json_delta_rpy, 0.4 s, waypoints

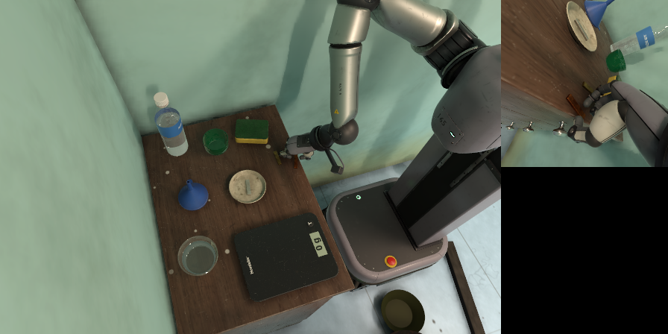R 435 -128 -1, -7 -17 -98, 93 -38 0, 11, tips 15 22 90, 15 56 91, 5 36 62, -8 34 56. Camera 704 328 857, -14 -47 -87, -96 29 0

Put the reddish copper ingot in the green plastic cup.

{"arm": {"position": {"x": 0.2, "y": -0.1, "z": -3.1}, "rotation": {"roll": 0.0, "pitch": -0.2, "yaw": 0.0}, "grip": 0.08, "thumb": {"thumb_x": 0.0, "thumb_y": 4.0, "thumb_z": 0.0}, "index": {"index_x": 0.0, "index_y": -3.9, "index_z": 0.2}, "middle": {"middle_x": 0.0, "middle_y": 0.5, "middle_z": -0.4}, "ring": {"ring_x": 0.0, "ring_y": -0.2, "ring_z": -0.7}}}
